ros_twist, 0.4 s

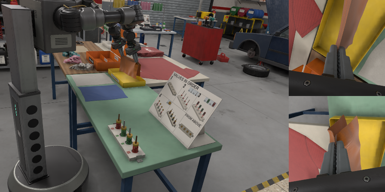R 653 -121 218, 38 -7 -92, -92 6 -39, 2. L 671 78 213, 39 -6 -92, -92 7 -39, 2. Base. Camera -495 -1384 697, 65 64 -41, 73 -67 11

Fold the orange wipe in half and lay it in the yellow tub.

right_twist: {linear: {x: 0.086, y: 0.057, z: -0.002}, angular: {x: 0.00, y: -0.22, z: -0.22}}
right_gripper: {position: 0.000}
left_twist: {linear: {x: 0.127, y: 0.051, z: 0.005}, angular: {x: 0.02, y: -0.22, z: -0.20}}
left_gripper: {position: 0.002}
cmd_vel: {linear: {x: 0.000, y: 0.000}, angular: {z: 0.000}}
